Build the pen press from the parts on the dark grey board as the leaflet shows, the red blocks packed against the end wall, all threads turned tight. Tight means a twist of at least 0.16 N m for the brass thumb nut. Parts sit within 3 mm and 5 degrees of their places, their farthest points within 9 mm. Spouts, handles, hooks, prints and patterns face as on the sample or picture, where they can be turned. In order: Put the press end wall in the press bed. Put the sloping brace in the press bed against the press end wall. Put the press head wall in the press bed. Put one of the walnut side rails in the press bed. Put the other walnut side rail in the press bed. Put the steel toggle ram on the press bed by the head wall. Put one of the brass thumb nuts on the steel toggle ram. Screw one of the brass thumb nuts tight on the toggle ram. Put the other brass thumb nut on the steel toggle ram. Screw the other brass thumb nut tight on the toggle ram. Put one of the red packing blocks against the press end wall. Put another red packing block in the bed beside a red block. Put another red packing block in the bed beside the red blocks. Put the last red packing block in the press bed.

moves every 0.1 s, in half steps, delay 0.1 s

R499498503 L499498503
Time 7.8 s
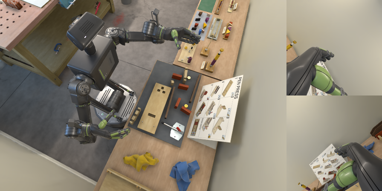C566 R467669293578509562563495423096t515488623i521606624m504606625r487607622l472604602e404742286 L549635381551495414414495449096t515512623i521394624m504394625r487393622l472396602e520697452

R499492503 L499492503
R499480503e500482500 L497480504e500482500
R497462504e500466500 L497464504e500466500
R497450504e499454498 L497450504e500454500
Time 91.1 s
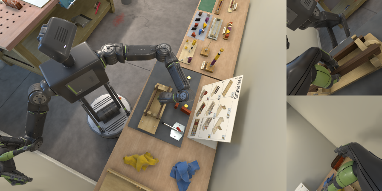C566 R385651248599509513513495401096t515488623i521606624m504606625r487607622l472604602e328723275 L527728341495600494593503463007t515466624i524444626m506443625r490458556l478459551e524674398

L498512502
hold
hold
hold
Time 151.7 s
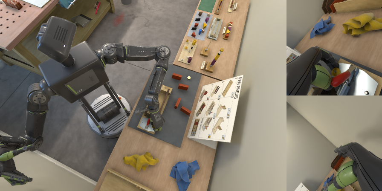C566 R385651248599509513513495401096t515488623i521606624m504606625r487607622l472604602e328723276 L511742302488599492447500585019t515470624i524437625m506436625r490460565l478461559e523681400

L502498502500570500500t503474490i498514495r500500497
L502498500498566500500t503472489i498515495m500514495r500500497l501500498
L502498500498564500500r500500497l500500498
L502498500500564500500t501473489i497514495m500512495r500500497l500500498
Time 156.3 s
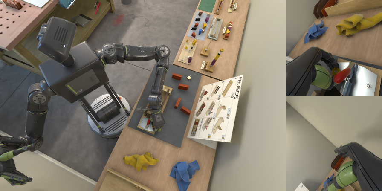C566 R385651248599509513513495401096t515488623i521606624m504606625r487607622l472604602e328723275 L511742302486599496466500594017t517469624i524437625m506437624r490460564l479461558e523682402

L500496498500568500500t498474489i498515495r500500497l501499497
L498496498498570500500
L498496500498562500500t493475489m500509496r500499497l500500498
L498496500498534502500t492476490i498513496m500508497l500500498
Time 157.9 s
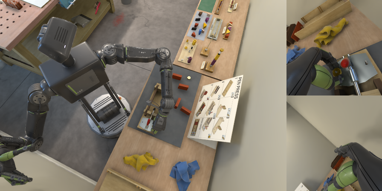C566 R385651248599509513513495401096t515488623i521606624m504606625r487607622l472604602e328723275 L511742302486599503520500598023t522472624i524434625m506434624r490459557l478460552e524682397

L498498504500436500500t498501500m500500501r500500502l501500502
L496500504500432500500t496502500m500499501r500500504e499510518
L496500502500430500500t495501500i500499500r500501503l501501505e496534510
L498500500500430500500t496501500m501498500r500499504e494548496
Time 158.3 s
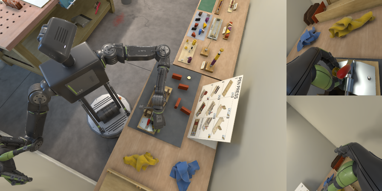C566 R385651248599509513513495401096t515488623i521606624m504606625r487607622l472604602e328723275 L511742303486599497472499596025t519473624i524433625m506434625r490459560l479460554e523681402

L500496500498450498500r500499503l500501504
L500498502498478498500t498500500r500500503l500500502
hold
Lt499500500r500501502
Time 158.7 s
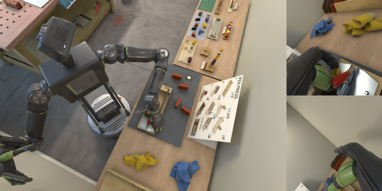C566 R385651248599509513513495401096t515488623i521606624m504606625r487607622l472604602e328723275 L511742302488599492446501584027t515474624i524432625m506432625r490459564l479461559e523688401

Lt499497500i500503500m500503500l500500501
Lt500496500i500505500m500505500r500500502
Li500505500
Lt500496500i500504500m499500500
L500498500500502500500t501492498i499504499m500504498r500500499
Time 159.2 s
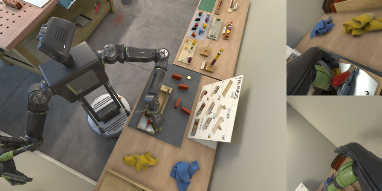C566 R385651248599509513513495401096t515488623i521606624m504606625r487607622l472604602e328723275 L511742302488599492446500584021t515471624i524436626m507435625r490460566l478461559e523688401

L500498500500528500500t502481494i498508497m500509496r500500497l501500497
L500500502500558500500t502479493i498509497m500510496
L502498500500572500500t501479493i499510497m499510497r500500497
L502498500500574500500t499480493r499500497l501500498
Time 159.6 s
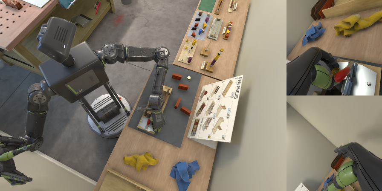C566 R385651248599509513513495401096t515488623i521606624m504606625r487607622l472604602e328723275 L511742302487599496471500596017t518469624i523437625m506437624r491460564l479461557e523687402

L500498498500574500500l501500498
L498498498500574500500t495478492i498512496r500500497l500500498
L496496500498560502500t493475490i498514495m501508497l500500498
L496496500498532502500t491475490r500499497l500500498
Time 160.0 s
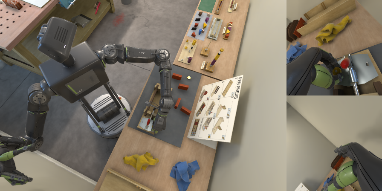C566 R385651248599509513513495401096t515488623i521606624m504606625r487607622l472604602e328723275 L511742302486599504523500597014t523468624i524437625m505441624r490460560l479461555e523687398

Lt489478491m501506497l500499498
Lt487479492i498512496m501505498r500499498l500499498
Lt486482492i498511496m501504498r500499498
Lt494491497i499505498m501502499r500500499
L496496502t501500500i499500500m500501500r500500501l500501501
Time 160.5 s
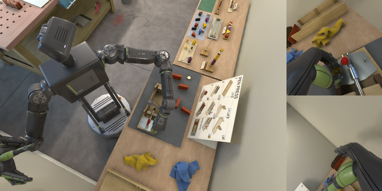C566 R385651248599509513513495401096t515488623i521606624m504606625r487607622l472604602e328723275 L511742302486599504531501595014t522468624i525437625m505440624r490459557l479460552e523688397

L496496502500498500500t501501500i500498500m500498500
L496494502500494500500t500503500i500496500m500495500r500500501
L496496504502476498500t499503500
L498498504502450498500
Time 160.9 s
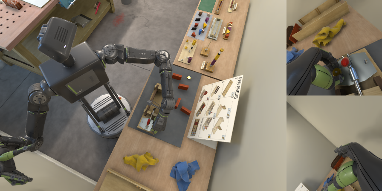C566 R385651248599509513513495401096t515488623i521606624m504606625r487607622l472604602e328723275 L511742302486599503526500596021t524471624i524434625m505437624r490459558l478461553e523688397

L498498504500434500500t497502500m500498500r500500502l501500502
L498498504498428500500t496501500m500498501r500501503
L496498504500426500500t494501500m501498501r500502503l501501502e495524512
L496500502500424500500t495501500i499500500m501498501r500502503l500500502e490552496
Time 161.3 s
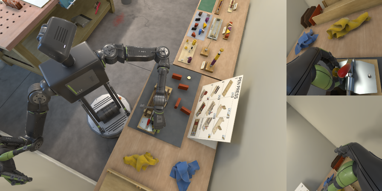C566 R385651248599509513513495401096t515488623i521606624m504606625r487607622l472604602e328723275 L511742302486599497478500598025t521473624i525433625m505434624r491460561l479461555e523686402

L498498500498438500500t496501500r500500502l500500502
L500498500498468500500r500500502l500500502e496522494
Ll500500502
Lr500500502
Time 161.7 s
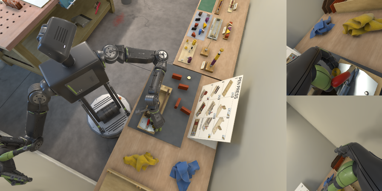C566 R385651248599509513513495401096t515488623i521606624m504606625r487607622l472604602e328723275 L511742302488599492446500584026t516474624i524432625m506433625r491461563l479461557e521693402

Ll500500502
L500498502t499496500i500504500m500505500r499499502
L500498502502500498500
Li500505500m500505500
Lt500501500i500499500m500501500
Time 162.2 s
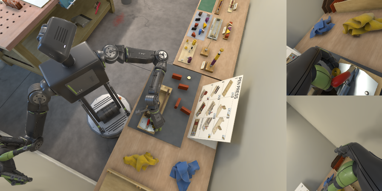C566 R385651248599509513513495401096t515488623i521606624m504606625r487607622l472604602e328723275 L511742302488599492446500584021t515472624i524435625m506436625r490460566l478461559e521694401

L500498502500518500500t501491498i499503499m500504498r500500499l500500499
L500498502500550500500t502481494i499508497m500509496r500500497l501500497
L500498502500570500500t503474490i498512496m500513494
L502498500498576500500t500479493i499510497m500511496r500500497l501499497
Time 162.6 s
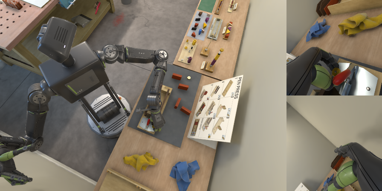C566 R385651248599509513513495401096t515488623i521606624m504606625r487607622l472604602e328723275 L511742302488599495461499592018t517470624i523437625m506437625r490460565l479461558e522692403

L502498500498578500500t498481493r500500497l501499497
L498498500500578500500t495482494m500508497
L496496500500564502500t494481493i499511496m500506497r500500497l500500498
L494496500498536502500t492478492i498513496m500506497r500499497l500500498
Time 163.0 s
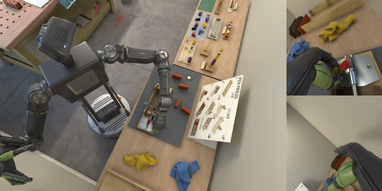C566 R385651248599509513513495401096t515488623i521606624m504606625r487607622l472604602e328723275 L512742302487599502516500599015t522469624i524436625m506440624r490460561l479460554e522692399

Lt491476490i498514495m500506496l500500498
Lt490475490i498515495m500506497r500499498l500499498
Lm500507497r500499498
L496496502t495486495i499509497m500504498r500500499
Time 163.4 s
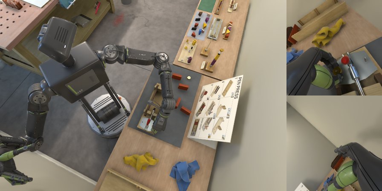C566 R385651248599509513513495401096t515488623i521606624m504606625r487607622l472604602e328723275 L512743302486599503531501595015t523468623i523436625m505441624r490459557l478460552e522693397

L498498502t499499500i500501500m500501500r500500501l500501501
L500498502t500502500i500498500m500498500
Lt499503500i500497500m500496500r500500501
L498498502502500500500
hold
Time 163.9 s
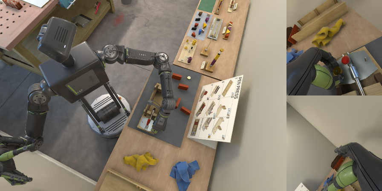C566 R385651248599509513513495401096t515488623i521606624m504606625r487607622l472604602e328723275 L512742302487599504531501595019t524471624i523433625m505439624r490459558l478460552e522693397

L500496500i500501500
L502488500
L502474500
L504458502
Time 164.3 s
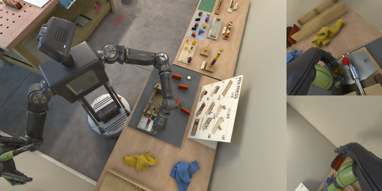C566 R385651248599509513513495401096t515488623i521606624m504606625r487607622l472604602e328723275 L512742302486599504531500595021t523472624i523433625m505437624r490459558l478460552e522693396

L506442500t496501501m501496501r500500503l501500502
L508430498t494502501i500499500r500500504l500499504
L506426498m501496501l500500504
L502428500t496501500i501499500r500500502l500500503
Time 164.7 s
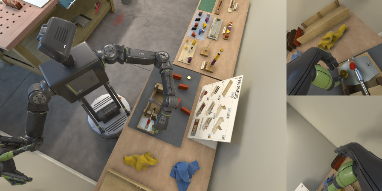C566 R385651248599509513513495401096t515488623i521606624m504606625r487607622l472604602e328723275 L513730302487599504531500595024t519473624i523433625m506434625r490459561l478460555e523689396

L500428502r500500502
L500428502r500500502l500500502e504468494
L500428502r500500502
L500430500r500500502
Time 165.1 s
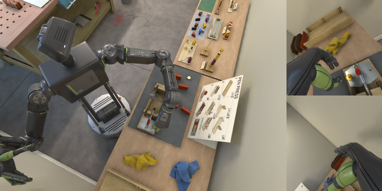C566 R385651248599509513513495401096t515488623i521606624m504606625r487607622l472604602e328723275 L514717302487599504531500595026t516474624i524432625m506433625r490459563l478460557e523683394

L498430500r500500502l501500501
L500430502l501501501
L500442502
L498470502
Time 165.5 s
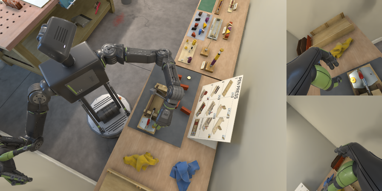C566 R385651248599509513513495401096t515488623i521606624m504606625r487607622l472604602e328723275 L514700301487599504531500595026t516474624i524432625m506433625r490459566l479461559e524678392

L498492502
hold
L500498502
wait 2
B500500509
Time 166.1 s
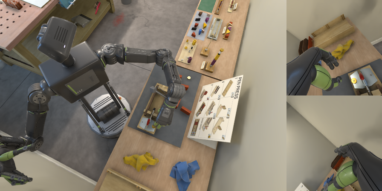C566 R385651248599509513513495401096t515488623i521606624m504606625r487607622l472604602e328723275 L514696301486599504531500595026t516474624i524432625m506433625r490460566l479461560e524676391

B500500525
B500500543
B500500556
B500500562
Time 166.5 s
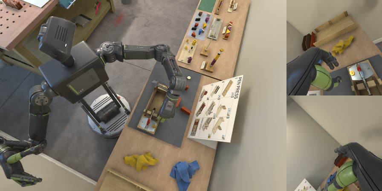C566 R396651248597509522522495403096t515488623i521606624m504606625r487607622l472604602e335723271 L519696312486599503523500597026t516474624i524432625m506433625r490460566l479461560e522676399

B500500561
B500500551
B500500537
B500500519
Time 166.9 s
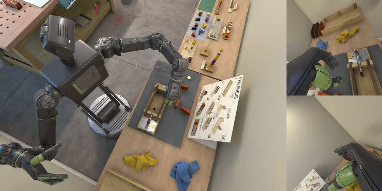C566 R417651250592509538538495408096t515488623i521606624m504606625r487607622l472604602e354723262 L528696335486599501506500600026t516474624i524432625m506433625r490460566l479461560e515676422

hold
hold
hold
hold
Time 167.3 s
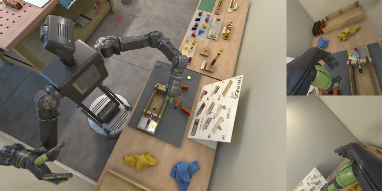C566 R420651250591509540540495409096t515488623i521606624m504606625r487607622l472604602e357723261 L528696337486599500504500600026t516474624i524432625m506433625r490460566l479461560e514676426

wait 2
L502498500
L508500500497496497500
L517502498496492493500
L526502496494490490500
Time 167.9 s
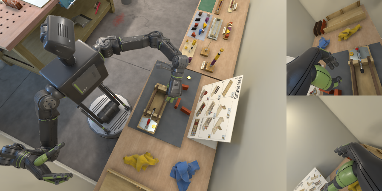C566 R420651250591509539540495408096t515488623i521606624m504606625r487607622l472604602e357723261 L530697337487599499502501600026t516474624i524432625m506433625r490460566l479461560e513676426

L534502494491488487500
L543504494490486483500
L551504494488484481500
L559500496485482476500
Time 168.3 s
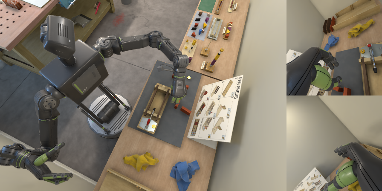C566 R420651251591509539540495408096t515488623i521606624m504606625r487607622l472604602e357723261 L539698335498600492493508599026t516474624i524432625m506433625r490460566l479461560e513677427

L568496498484480471500
L574492501483480469500
L577488506482482465500e492504525
L580482511481482460500e491502527
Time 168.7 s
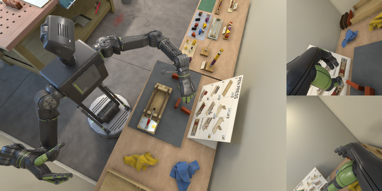C566 R420651251591509539540495408096t515488623i521606624m504606625r487607622l472604602e357723261 L553697334517597483483520596026t516474624i524432625m506433625r490460566l479461560e512679430

L579474513480484456500e492502525
L574468516479488452500
L569460521480490448500
L560454525483494444500
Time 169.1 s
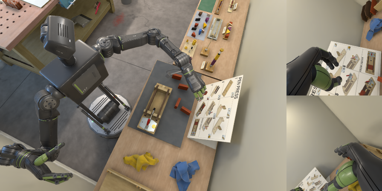C566 R420651251591509539540495409096t515488623i521606624m504606625r487607622l472604602e357723261 L574691336553580472483543589026t516474624i524432625m506433625r490460566l479461560e511680435

L546448523486500441500e490500526
L532444520489506436500e490498524
L513442513494512433500e491502520
L496446507499518428500e491504518
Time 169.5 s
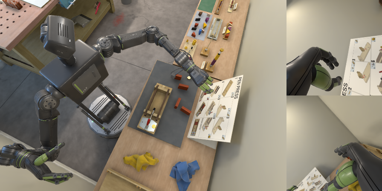C566 R420651251591509539540495409096t515488623i521606624m504606625r487607622l472604602e357723261 L584678341582545464507554584026t516474624i524432625m506433625r490460566l479461560e508681441

L476452496508526424500
L459462484518530418500
L447472473524532417500
L439488465530536417500e504490493
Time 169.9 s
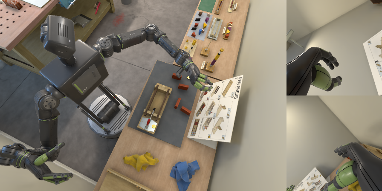C566 R420651251591509539540495409096t515488623i521606624m504606625r487607622l472604602e357723261 L578667338586498449549530582026t516474624i524432625m506433625r490460566l479461560e507680444

L433502461537536414500
L433522461541536415500
L437532464543538416500
L441546471547538417500
